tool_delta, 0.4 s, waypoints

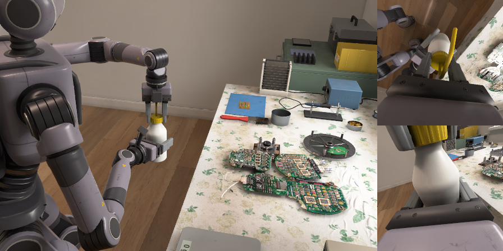R -85 642 1140, 48 9 87, 87 0 -48, 74. L -95 547 1118, -1 100 0, 99 1 13, 43. Camera 743, 1 46 89, 100 -3 0

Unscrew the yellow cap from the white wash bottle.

R501500499501500500495 L500500463500500501490
